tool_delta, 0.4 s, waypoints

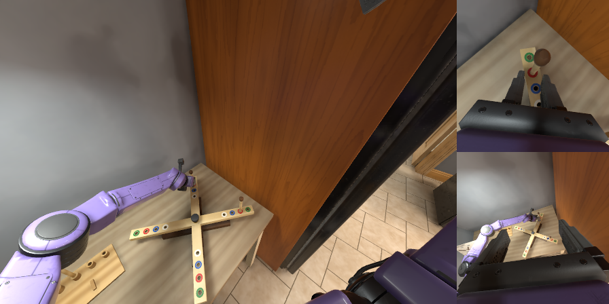R 171 -43 278, -61 61 50, 72 15 68, 94. L -204 637 531, 8 80 59, 99 0 -14, 32. Base. Camera 1564, 0 63 78, 100 0 0

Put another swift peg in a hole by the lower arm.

R500499499500500500500 L475451419506509492500 B500500500
